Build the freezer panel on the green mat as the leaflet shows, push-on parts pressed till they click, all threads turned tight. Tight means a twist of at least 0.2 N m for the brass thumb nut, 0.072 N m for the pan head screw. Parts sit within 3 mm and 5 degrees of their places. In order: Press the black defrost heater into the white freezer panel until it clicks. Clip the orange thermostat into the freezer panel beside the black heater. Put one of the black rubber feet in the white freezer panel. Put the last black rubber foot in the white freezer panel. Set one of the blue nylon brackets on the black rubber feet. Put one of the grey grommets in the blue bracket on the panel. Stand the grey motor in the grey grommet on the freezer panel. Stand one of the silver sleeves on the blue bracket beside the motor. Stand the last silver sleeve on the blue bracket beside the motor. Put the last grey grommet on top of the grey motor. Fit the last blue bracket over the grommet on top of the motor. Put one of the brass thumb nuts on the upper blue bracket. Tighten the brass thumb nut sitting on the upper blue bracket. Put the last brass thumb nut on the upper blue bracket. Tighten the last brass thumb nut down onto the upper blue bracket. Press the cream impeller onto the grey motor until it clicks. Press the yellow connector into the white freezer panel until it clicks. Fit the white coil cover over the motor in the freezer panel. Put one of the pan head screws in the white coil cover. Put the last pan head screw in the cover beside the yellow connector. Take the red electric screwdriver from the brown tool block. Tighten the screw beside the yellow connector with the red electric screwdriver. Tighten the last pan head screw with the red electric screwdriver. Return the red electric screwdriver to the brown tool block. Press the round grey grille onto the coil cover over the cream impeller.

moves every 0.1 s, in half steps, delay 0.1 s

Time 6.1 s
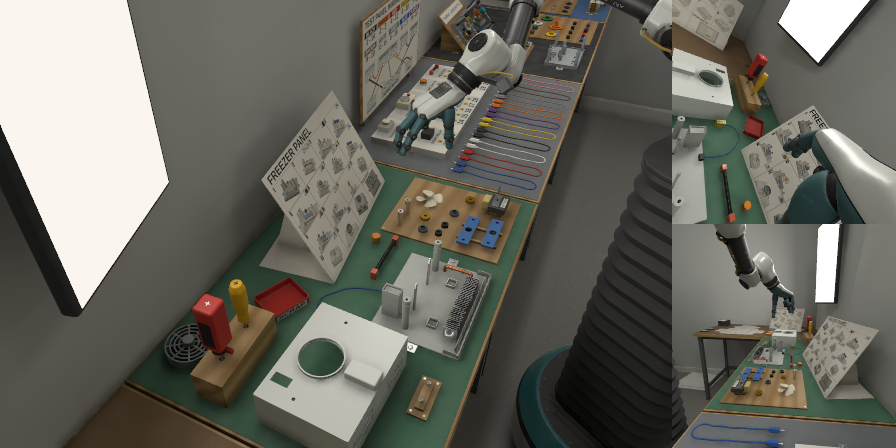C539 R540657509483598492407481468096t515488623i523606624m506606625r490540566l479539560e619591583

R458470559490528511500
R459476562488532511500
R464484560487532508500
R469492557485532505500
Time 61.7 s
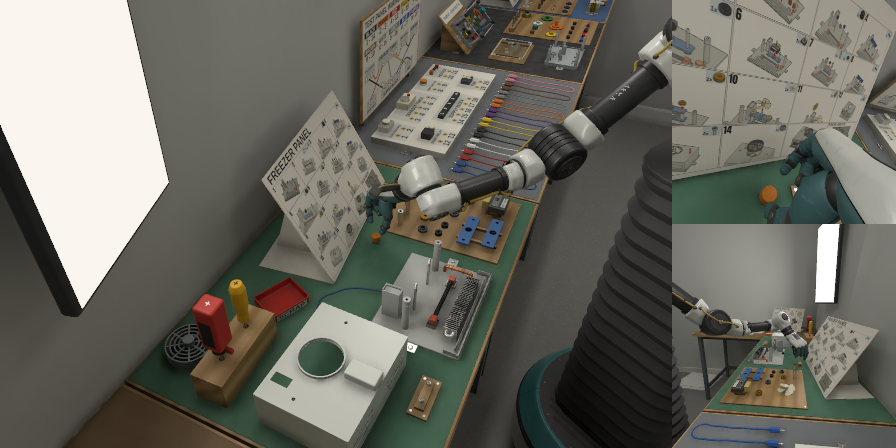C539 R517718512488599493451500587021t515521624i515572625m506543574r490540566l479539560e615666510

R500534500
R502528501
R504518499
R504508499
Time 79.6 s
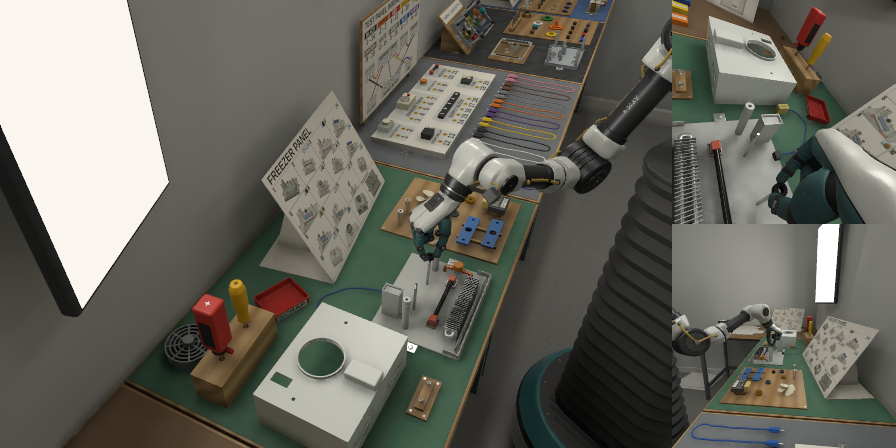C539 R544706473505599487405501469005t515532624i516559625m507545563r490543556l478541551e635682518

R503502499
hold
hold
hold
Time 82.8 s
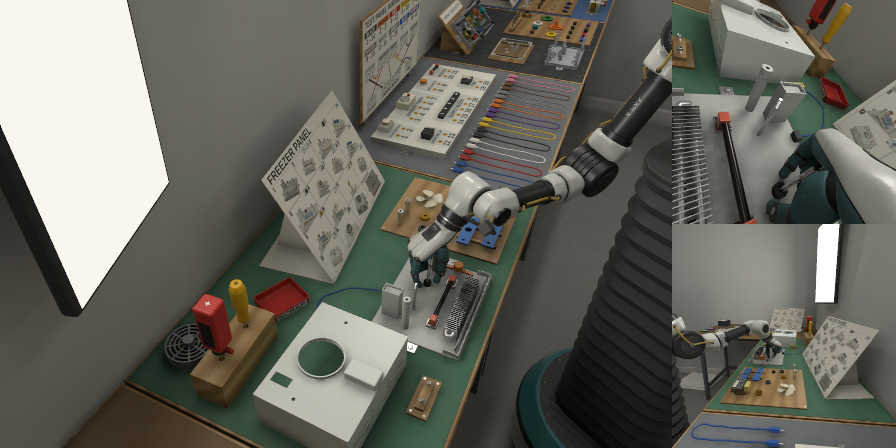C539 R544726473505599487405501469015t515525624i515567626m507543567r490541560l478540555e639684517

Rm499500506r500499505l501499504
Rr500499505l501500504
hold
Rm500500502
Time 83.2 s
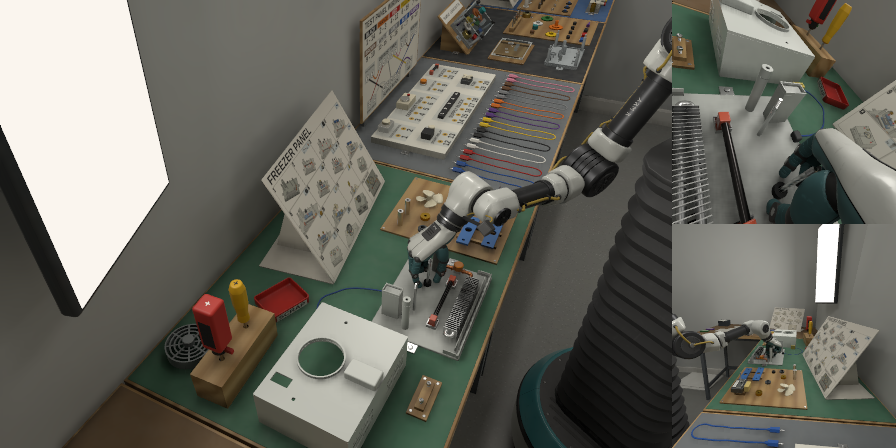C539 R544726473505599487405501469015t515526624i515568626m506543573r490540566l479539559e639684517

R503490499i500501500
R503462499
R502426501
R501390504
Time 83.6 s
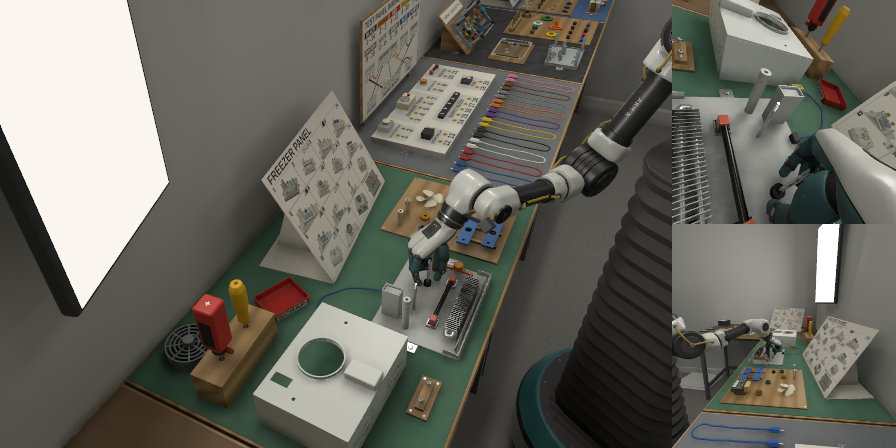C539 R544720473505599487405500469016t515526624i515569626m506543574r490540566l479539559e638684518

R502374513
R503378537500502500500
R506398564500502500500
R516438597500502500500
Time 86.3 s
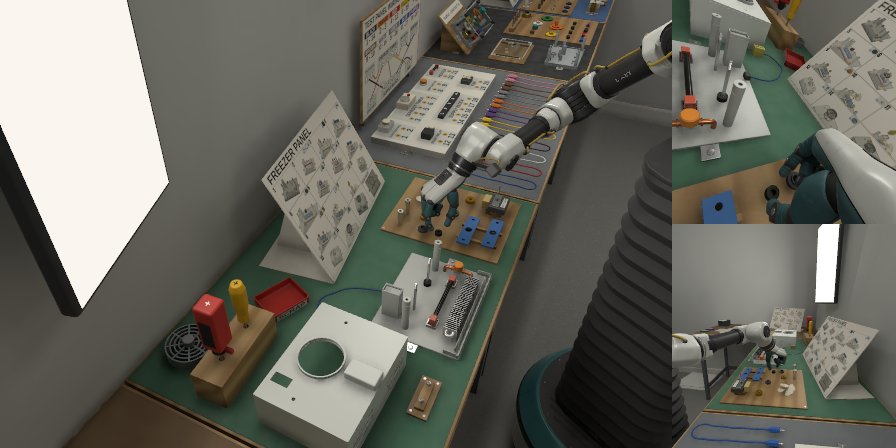C539 R556723516505599487405500469016t515526624i515569626m506543574r490540566l479539559e647670571

R501520498
hold
hold
hold
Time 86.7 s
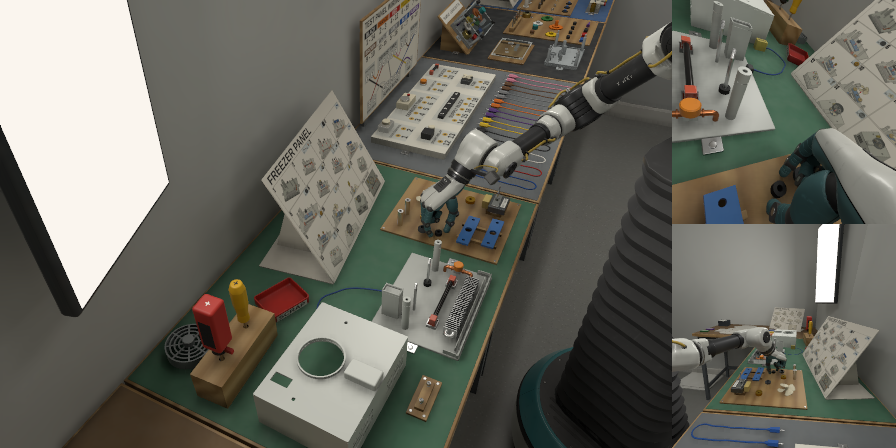C539 R556726516505599487405500469016t515526624i515569626m506543574r490540566l479539559e648672569

Rt500505500i500494500
hold
Ri500493499
Rt500504500i500493499
Rt500503500i501494500
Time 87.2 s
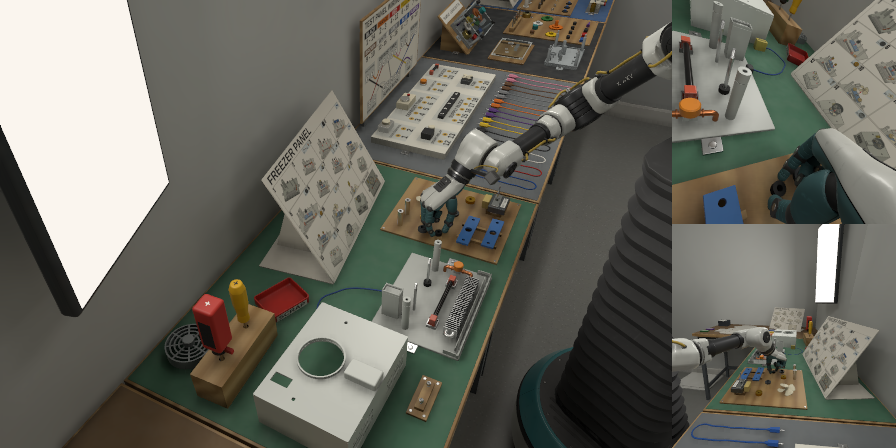C539 R556726516505599487405500469007t515530624i515562625m506543574r490540566l479539559e648672569

Rt500501500i500498500
Rt501503499i501497499m500500499
Rt501508498i501493497m500500497r500500497l500500497
hold
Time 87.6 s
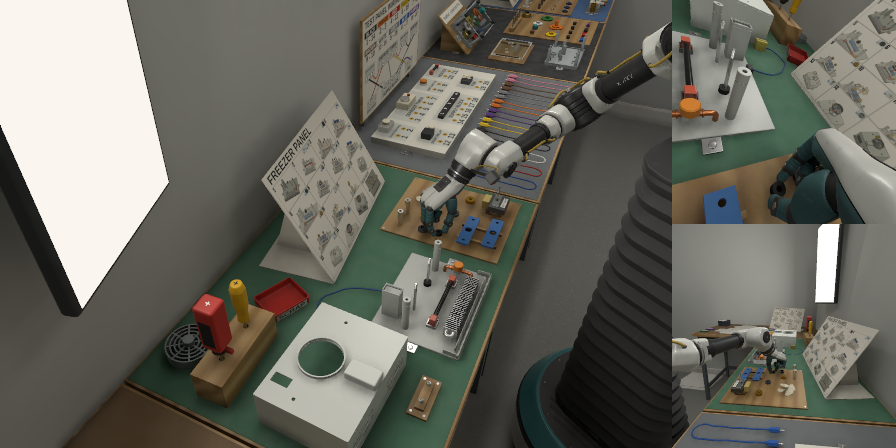C539 R556726516505599487405500469006t515531624i516560625m506544574r490540565l479539559e648672569

Rt501509498i501492498m500500497r500500497l501500497
Rm500500497r500500497l501501498
Rm500500497r500500497l501501498
Rt500508498m500500497l500500498
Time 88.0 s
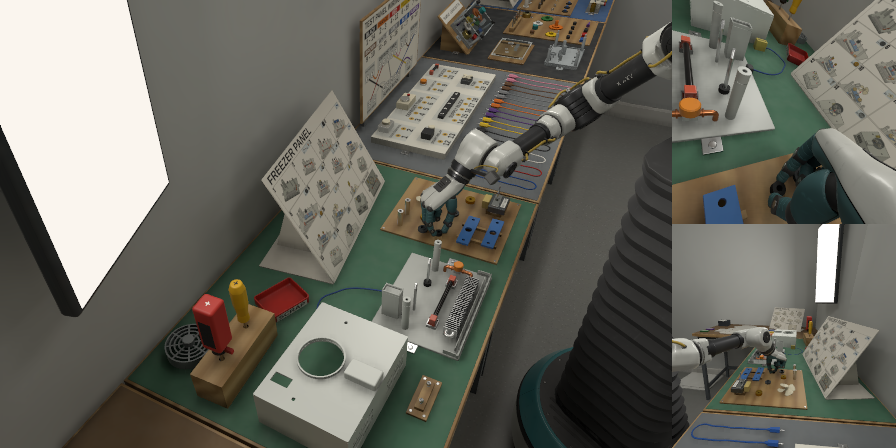C539 R556726516505599487405500469005t515532624i516560625m506544570r490540561l479540555e648672569

Rm500500497r500500497l500500498
R496486492500504500500
R487464483500514500500m500500497r500501497l500501498
R468448459500524500500
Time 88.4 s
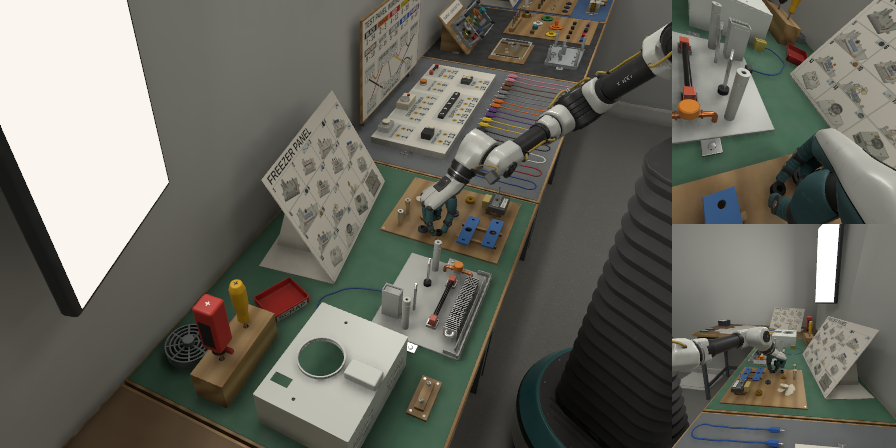C539 R555724515504599487404500472005t515532624i516559625m506544567r490540559l479540553e647672568

R444448431500532500500m500500497l500501498
R427452407500536500500t501508498m500500497r499501499
R424448400500540500500
R429444397502544501500
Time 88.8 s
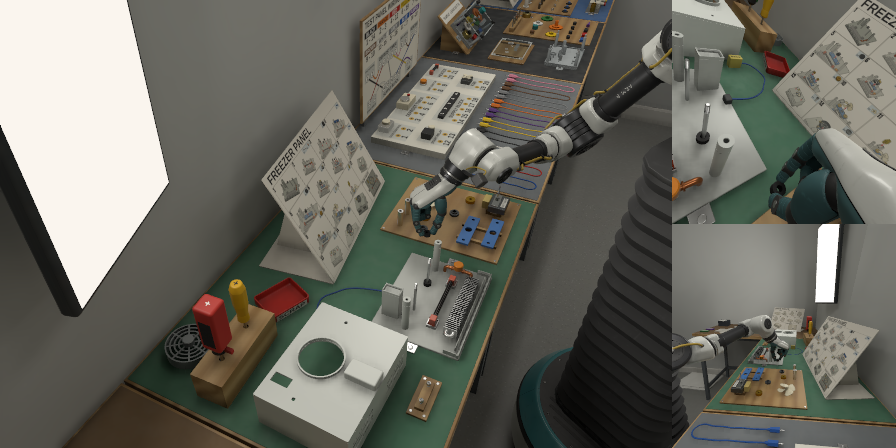C539 R543714501501599485400500494005t515532624i516560625m506544563r490541557l478541551e639681542

R434440395502546501500m500501499r500502499
R451444390502546501500
R469450380502544501500
R491462373502540501500
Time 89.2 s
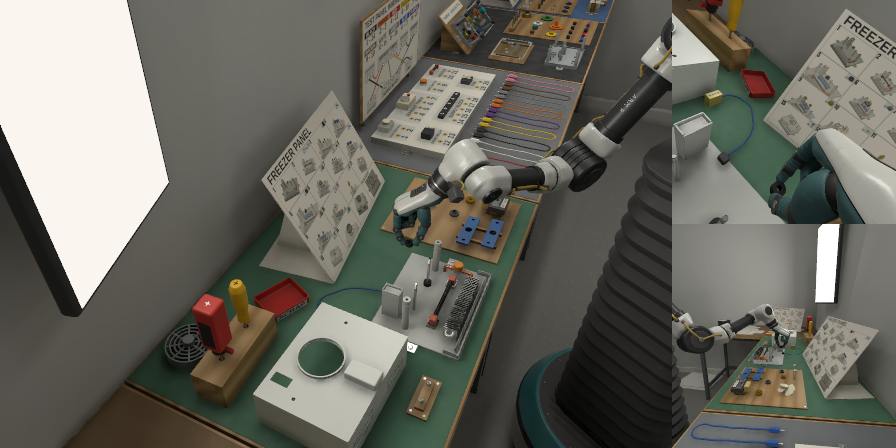C539 R533704480497599486403501524005t515532624i516560625m506545562r490543556l478541551e630678510

R508470367500534500500
R518488381499528502500
R518510409501520503500
R513520447501512503500
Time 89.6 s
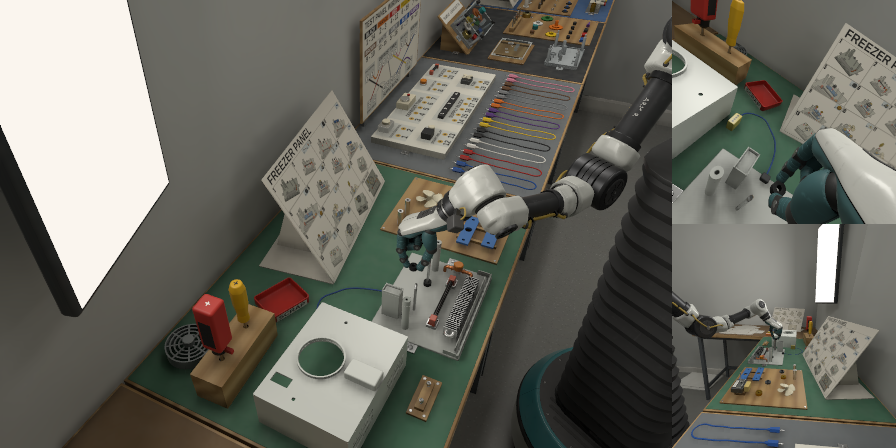C539 R534702458494599487409500542005t515532624i516560625m506545562r490543556l478541551e631671488

R506512477
hold
hold
hold
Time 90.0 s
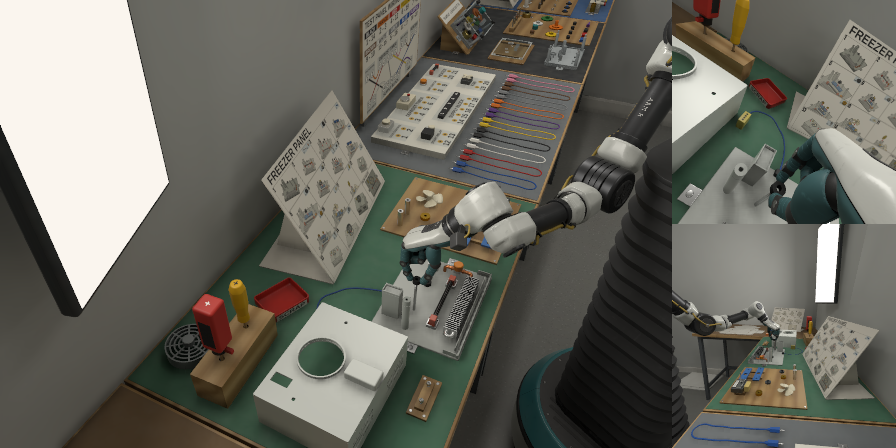C539 R535704455493599487410500544005t515532624i516560625m506545562r490543556l478541551e631671486

hold
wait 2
R506496502
hold
hold
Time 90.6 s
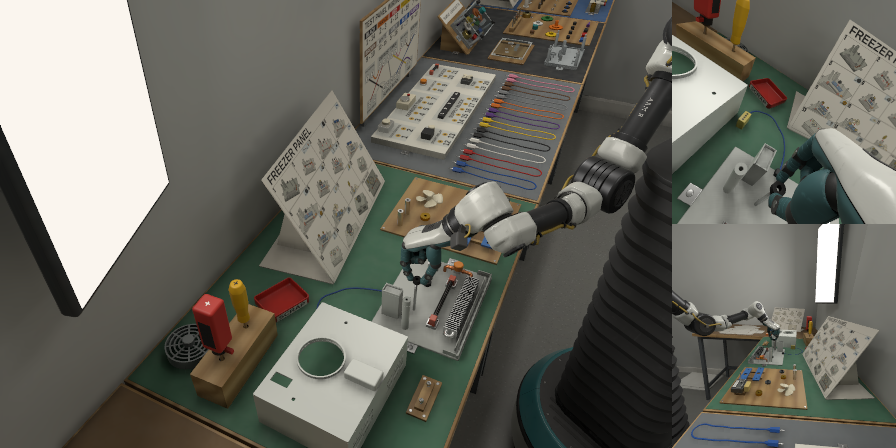C539 R535704455493599487410500544005t515532624i516560625m506545562r490543556l478541551e632671486

R503496499
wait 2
R501500498
R500504500
R500506500
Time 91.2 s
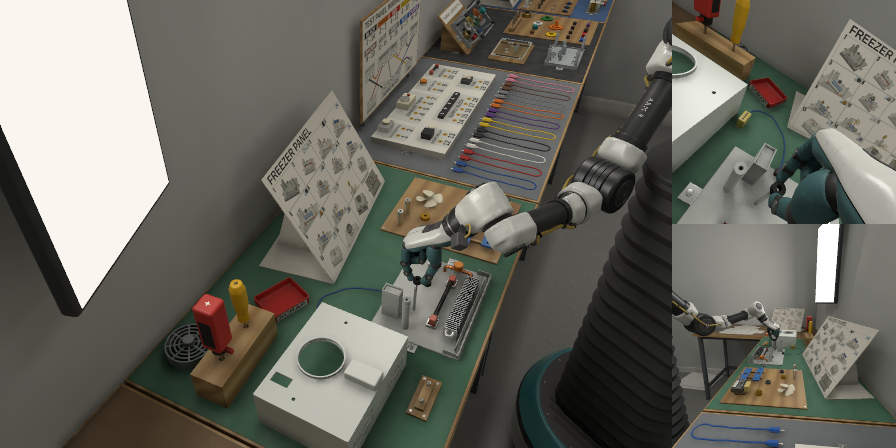C539 R535705455493599487410500544005t515532624i516560625m506545562r490543556l478541551e632671486

R500506500
R503508499
R503506499
hold
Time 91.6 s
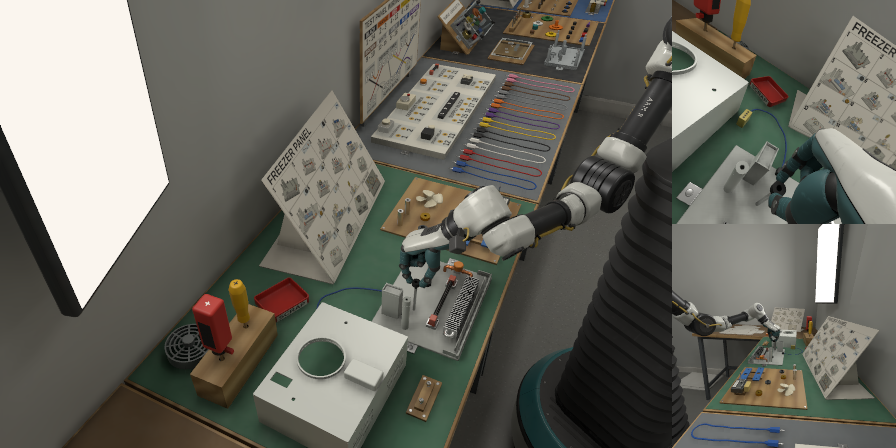C539 R534707455493599487410500544005t515532624i516560625m506545562r490543556l478541551e632671486

hold
hold
R502520501
R504542501
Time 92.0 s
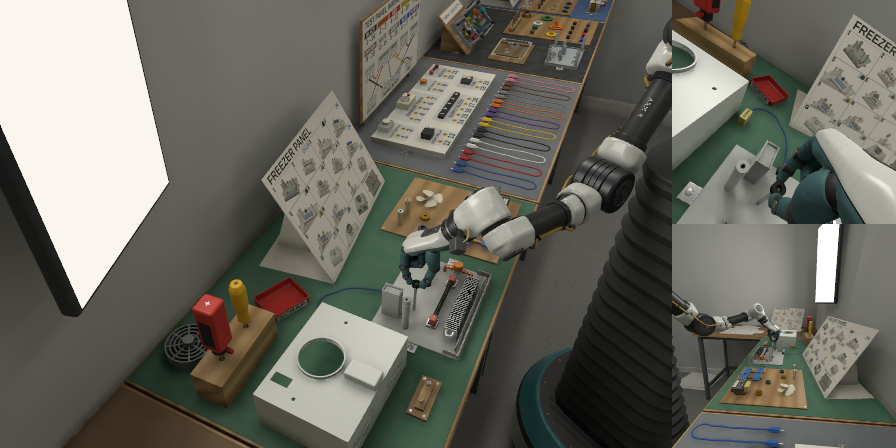C539 R534708455493599487410500544005t515532624i516560626m506545562r490543556l478541551e632671486

R504560501
R503558499
R503556499
R504552499
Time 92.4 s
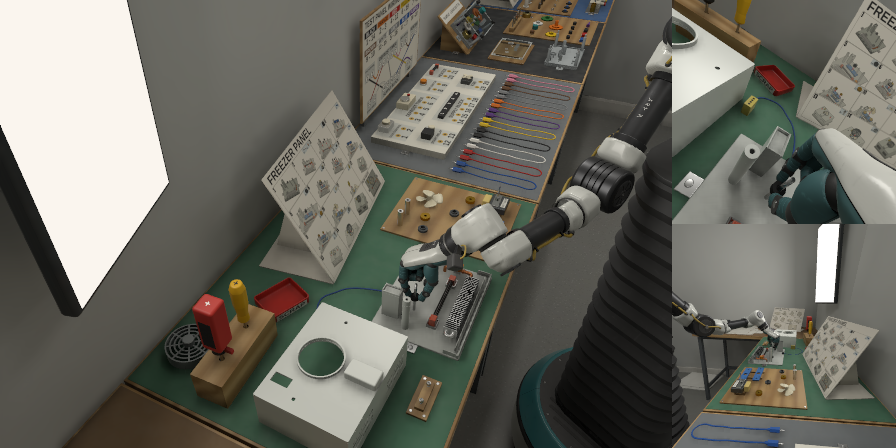C539 R534720455494599487410500544006t515532624i516560626m506545562r490543556l478541551e632672487

R504538501
R504524501
hold
R503500499
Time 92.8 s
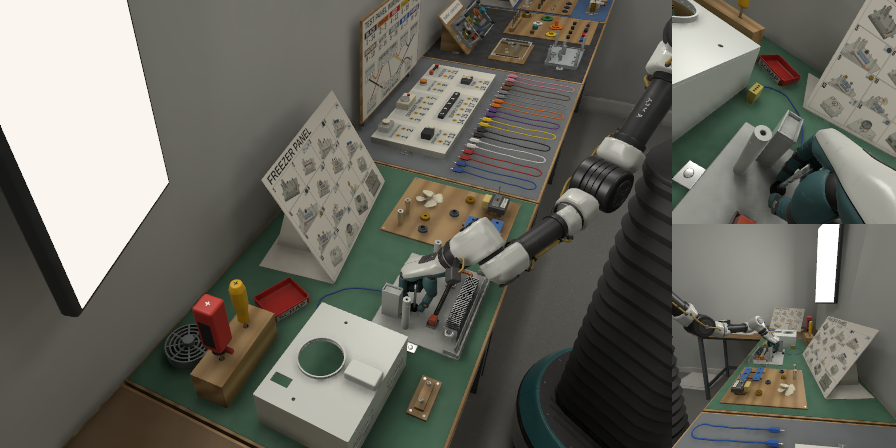C539 R535726455493599487410500544006t515532624i516560626m506545562r490543556l478541551e632672487

hold
hold
Rt502506498i501494498
Rt500502499i500498499
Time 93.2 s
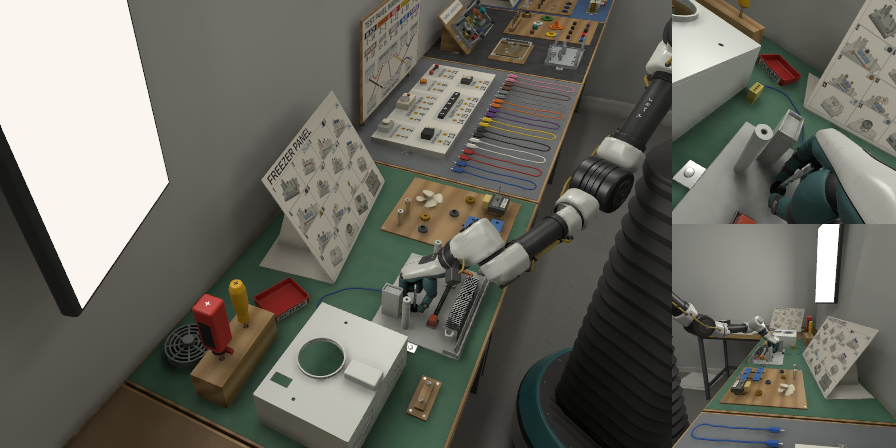C539 R535726455493599487410500544006t515532624i516560626m506545562r490543556l478541551e632672487

Rt500499500i500501500
Rt499497500i499503500
Rt500495500i500505500
Rt500493500i500508500m500499505r500498503l500500503
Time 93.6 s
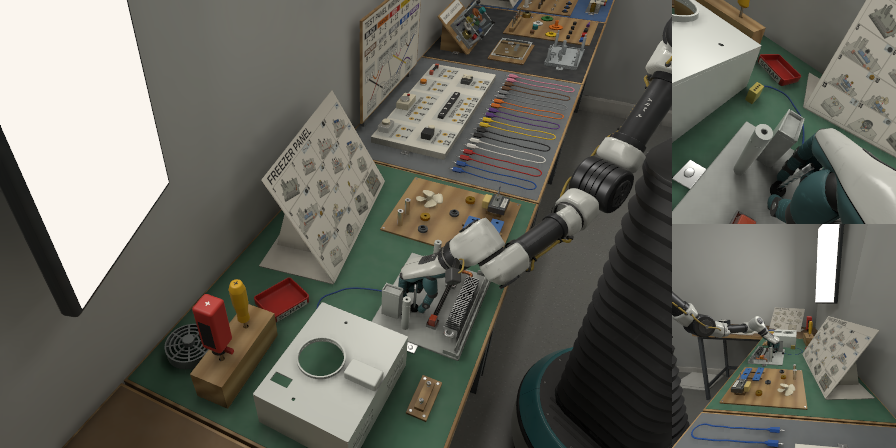C539 R535726455493599487410500544010t515529624i515563625m506545562r490543556l478541551e632672487

Rt500497500i500505500m500499504r500497504l500499503
Rm500499508r500499505l501498506
Rm500500503r500499503
Rm500500502r500500502l500500503
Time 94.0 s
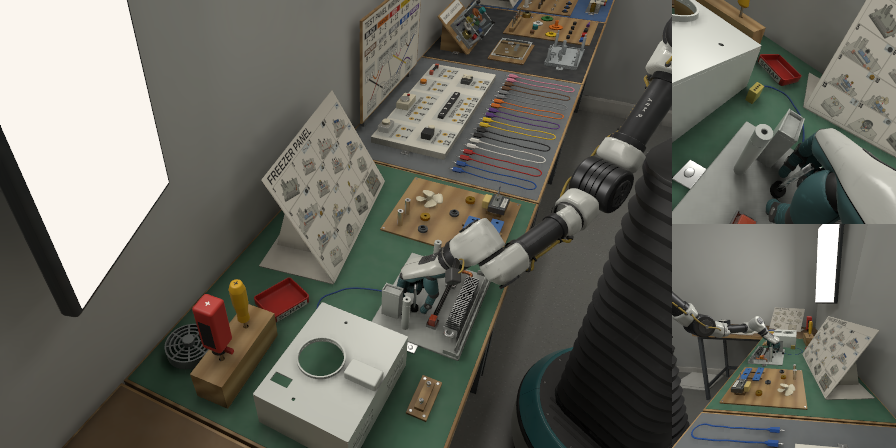C539 R535726455493599487410500544015t515526624i515568626m506544569r490541561l479539556e632672487

R503492499m500500502r500500502l500500502
R503476499r500500502l500500502
R503454499r500500502
R502432501m500500502r500500502
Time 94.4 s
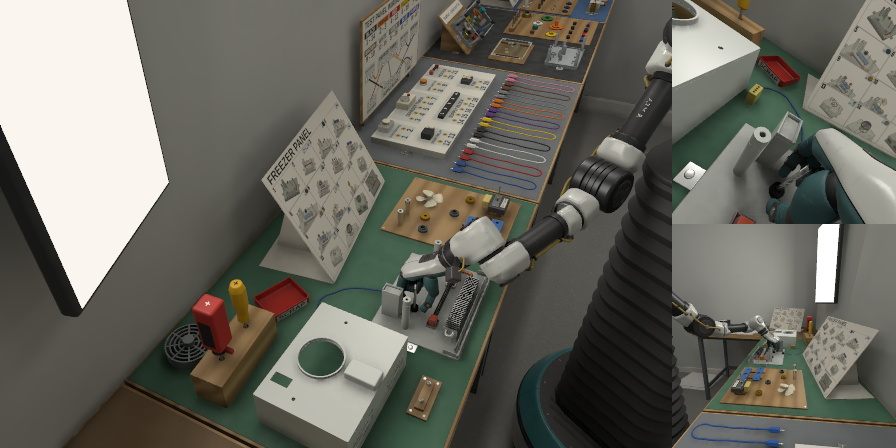C539 R535723455493599487410500544015t515526624i515568626m506543571r490541564l478539559e632672487

R502418501m500500502r500500502
R503422499m500500502r500500502
R503434499m500500502
R503460499501500498500
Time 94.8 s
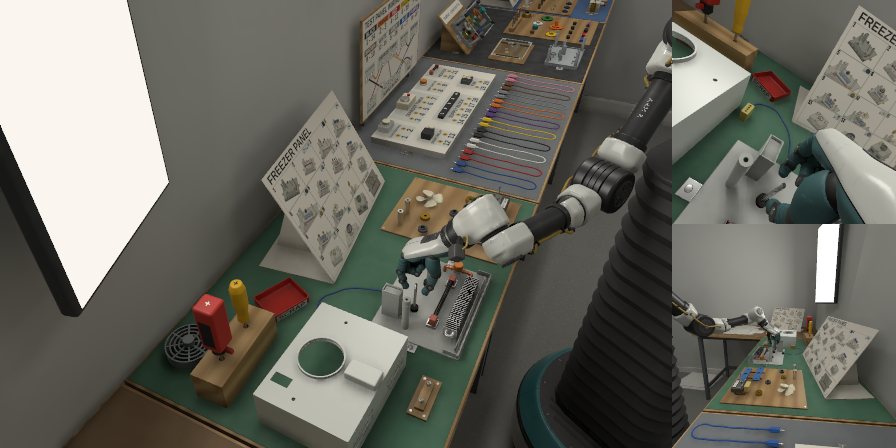C539 R535709455493599487410500544015t515526624i515568626m507543573r490540566l478539559e632671486

hold
hold
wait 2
Rt500499500i500502500m500500501
Rt500491502i500511502m499501510r500499505l501499501
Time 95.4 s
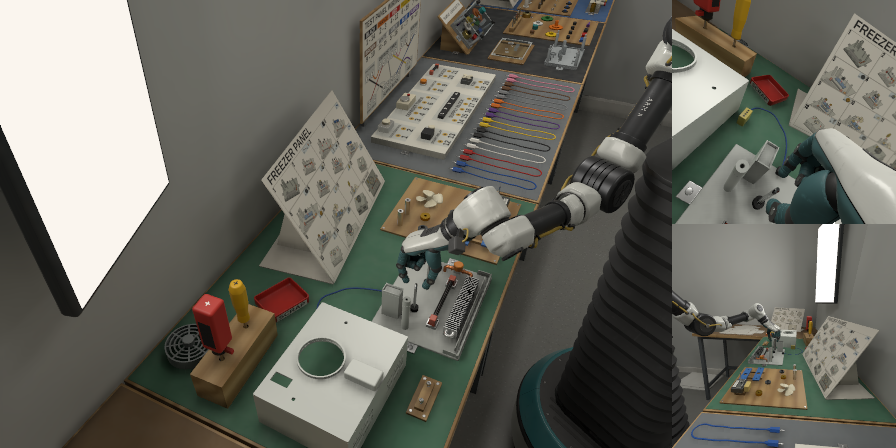C539 R534707455494599487410500544015t515526624i515568626m507543574r490540566l478539559e631671486

Rt500478502i502524502m498513534r499501525l502497513
Rt500468500i502531499m497544548r496527550l499509538
Rt500471497i502526496m498558539r496553550l495542547
Ri504515496m500544517r498563529l491566529
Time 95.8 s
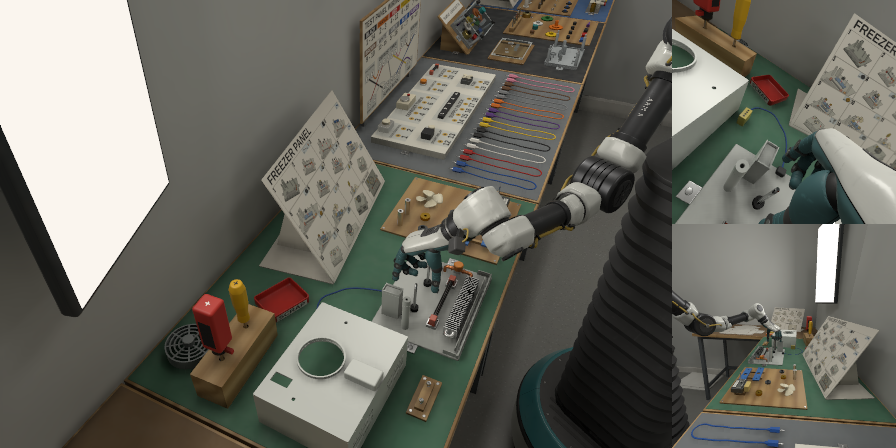C539 R534707455494599487410500544079t515495625i517600626m504579623r487562615l478547597e631671486

Rm500523502r501539507l492554507
Ri503502500m500511499r501518498l499524495
Rr500508499l500509495
R504494501t500503501i500495502m500496500r500499499l501499501
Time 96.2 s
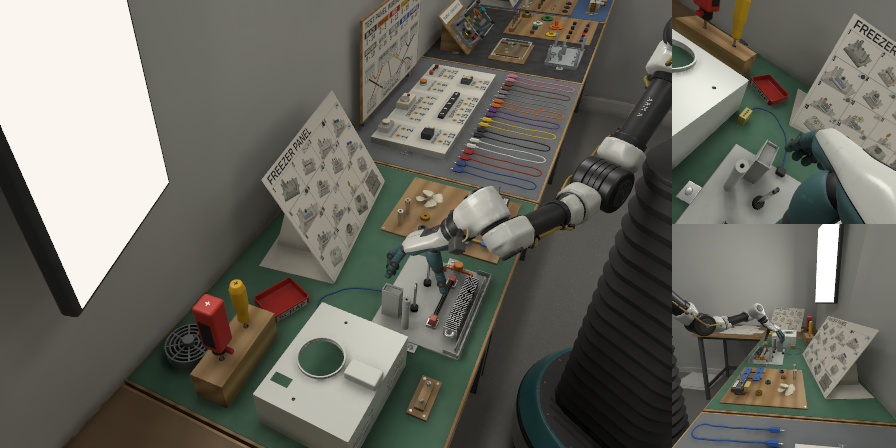C539 R534707455494599487410500544096t515488623i521606624m504605625r487604622l472600604e631671486

R513486522500498500500t500511501i500484501m500487500r500489500l500496502
R526476552500492500500i500487501r500489500
R540466583500486500500t500513500i500490499m500488500r500489500l500495503
R550458603500482500500t500511500i500490500m500488500r500489500l500491503
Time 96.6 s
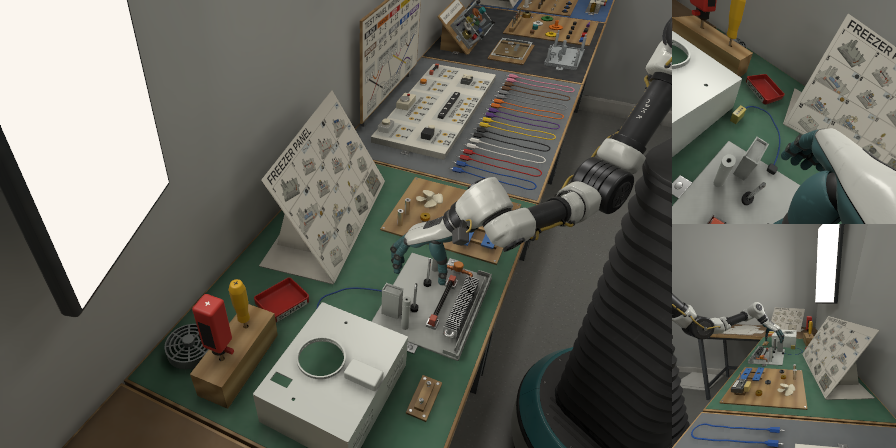C539 R538704464495599487408500540077t515500624i521591625m504592625r487593622l472596606e635676493

R557462612502482501500t500512500i500488500m500488500r500489500l500489503
R561474614504484499500t500513500i500488500m500489500r500488500l501487501
R565504607508490496500t500510500i500496500m500495500r500495500l500492499
R568530599513496494500t500503500i500496500m500496500r500495500
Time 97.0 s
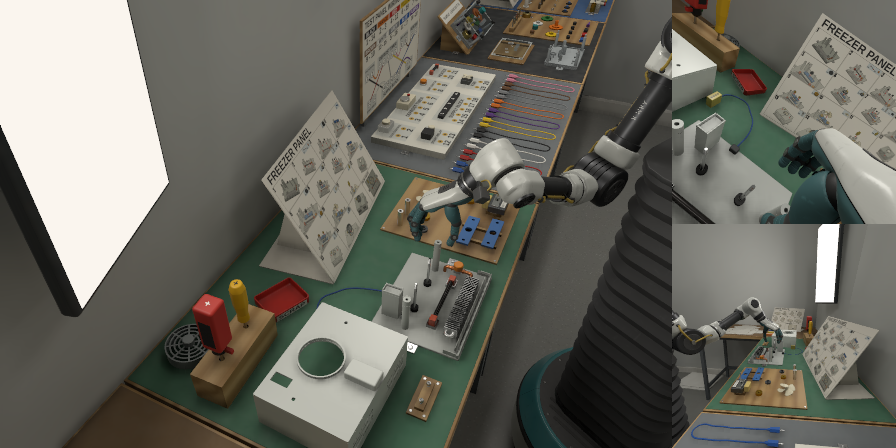C539 R549700485496599488405499531049t515515624i521578625m504578625r487579622l473580610e642685512

R575546593515504495500t500502500
R579542593512512496500t500504500i500496500m500498500
R585532593510518495500t500501500i500499500
R585526593508520496500t500501500
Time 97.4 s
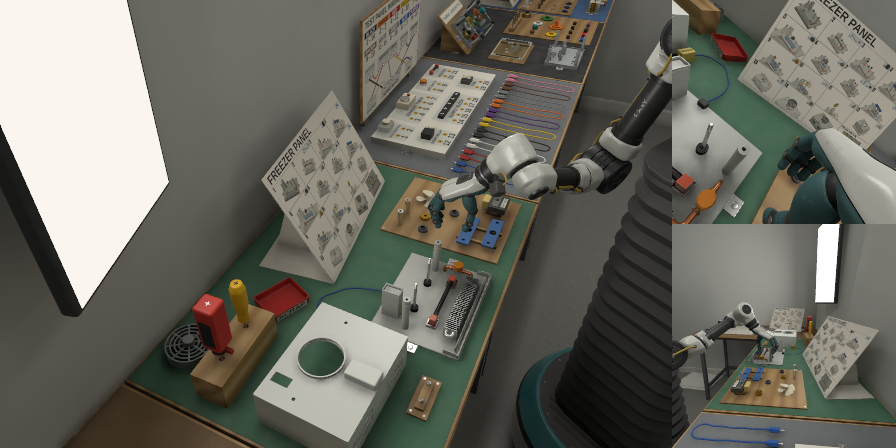C539 R564708503498600496407500536043t515518624i521575625m504576625r487577622l473579609e654689530

R572532577508518496500
R550542555505514498500
R527534525
R510518508
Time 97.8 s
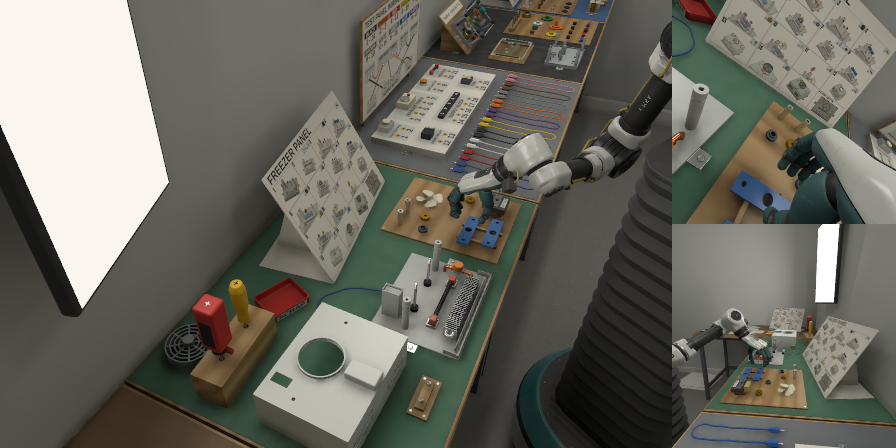C539 R575715515500600500411500545044t515517624i521576625m504576625r487577622l473579609e665688542

R501502498
hold
hold
hold
hold
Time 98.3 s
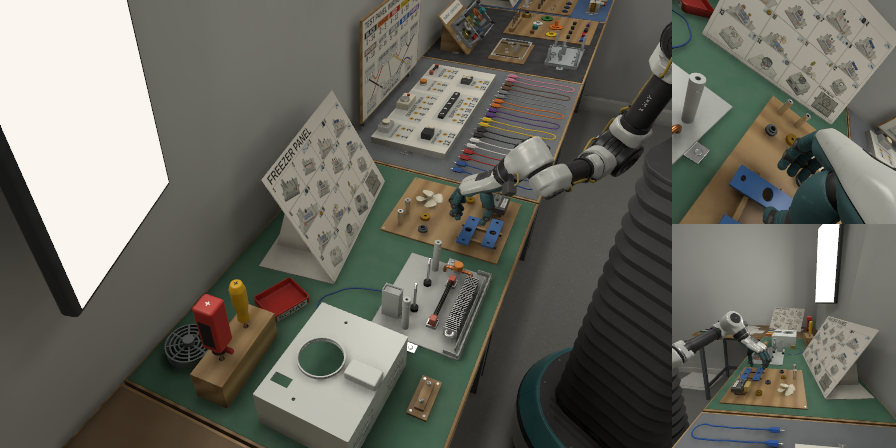C539 R575715515500600500411500545044t515517624i521576625m504576625r487577622l473579609e665688542

R499498497
hold
R499498496
hold
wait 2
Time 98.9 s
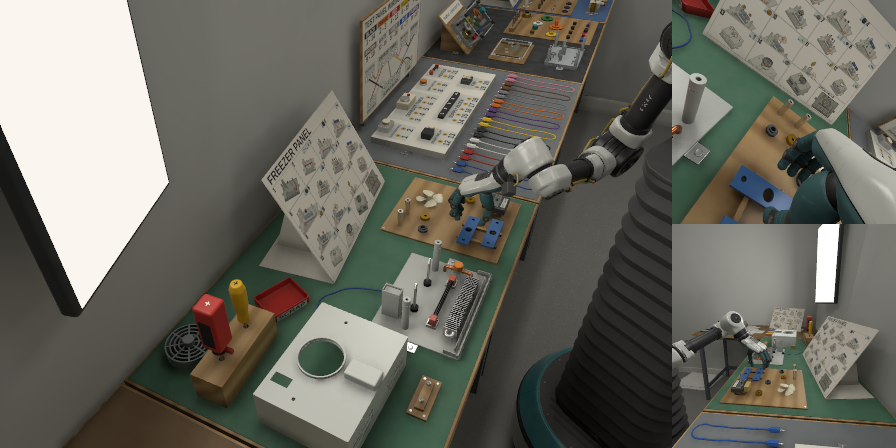C539 R574716515500600500411500545044t515517624i521576625m504576625r487577622l473579609e665688542

R501512498
R499528497
R501540498
R501538498
